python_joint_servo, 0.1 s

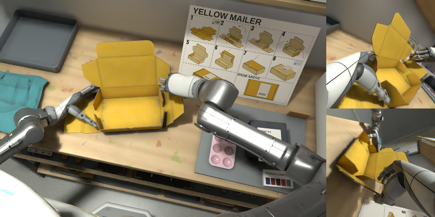R joints 40 62 -66 120 45 -26 -20, 598 -149 120, 53 11 -84, 2 99 14, 43, tips 14 21 134, 25 81 136, 7 80 136, -10 44 71. L joints -3 35 -31 115 59 -24 43, 493 103 37, 0 -93 -38, -100 0 0, 104, tips 10 3 135, 29 -155 105, 7 -135 131, -19 -156 105. Torso joints 803. Base. Camera 101 -188 969, 43 7 -90, 20 -98 2
right.servo_j([0.707, 1.084, -1.148, 2.101, 0.782, -0.451, -0.353])
right.gripper.move(0.043)
right.move_thumb(0.014, 0.021, 0.134)
right.move_index(0.025, 0.081, 0.136)
right.move_middle(0.007, 0.080, 0.136)
right.move_ring(-0.010, 0.044, 0.071)
left.servo_j([-0.053, 0.615, -0.541, 2.014, 1.035, -0.411, 0.752])
left.gripper.move(0.104)
left.move_thumb(0.010, 0.003, 0.135)
left.move_index(0.029, -0.155, 0.105)
left.move_middle(0.007, -0.135, 0.131)
left.move_ring(-0.019, -0.156, 0.105)
torso.move(0.803)
base.move(0.000, 0.000, 0.000)

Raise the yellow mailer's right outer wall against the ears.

right.servo_j([0.705, 1.085, -1.145, 2.104, 0.778, -0.453, -0.350])
right.move_ring(-0.011, 0.044, 0.071)
left.servo_j([-0.053, 0.615, -0.541, 2.015, 1.035, -0.410, 0.752])
left.move_thumb(0.011, -0.003, 0.136)
left.move_index(0.028, -0.155, 0.104)
left.move_middle(0.008, -0.130, 0.133)
